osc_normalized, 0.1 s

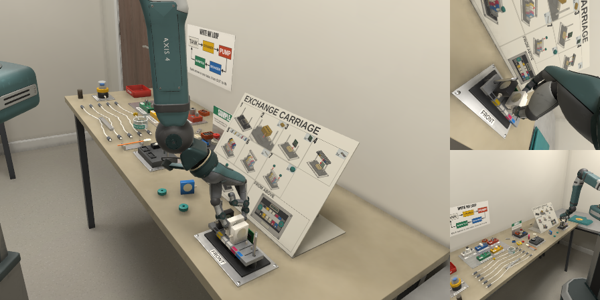R 154 -506 82, -32 -28 -90, 66 -75 0, 22, tips 14 21 124, 15 71 125, 6 44 65. Base. Camera -479 -528 541, 90 8 -42, 12 -99 7

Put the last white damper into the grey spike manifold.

[-0.001, -0.001, -0.014, 0.000, 0.000, 0.000, 0.86, 0.000, 0.000, 0.000, 0.000, 0.000, 0.000, 0.000, 0.000, 0.000, 0.000, 0.000, 0.000]
